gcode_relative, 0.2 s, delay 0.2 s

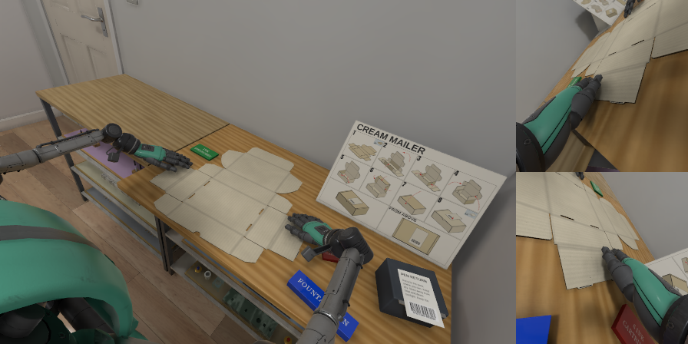R 589 -276 738, 7 7 -100, 60 79 9, 31, tips 56 104 74, 27 144 96, 4 154 101, -17 144 97, -40 123 85. L 545 287 727, 16 -15 -98, -71 67 -22, 29, tips 55 -104 74, 27 -144 97, 5 -153 102, -18 -145 98, -39 -121 88. Base. Camera 103 -330 1354, 70 36 -62, 55 -82 14

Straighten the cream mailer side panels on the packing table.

T1 G91 G1 X-22.3 Y-0.5 Z-0.2 A0.0 B0.0 C0.0 S29.1
T1 M100 (index) -0.2 -0.5 1.3
T2 G91 G1 X-17.9 Y-1.1 Z-0.1 A0.0 B0.0 C0.0 S29.0
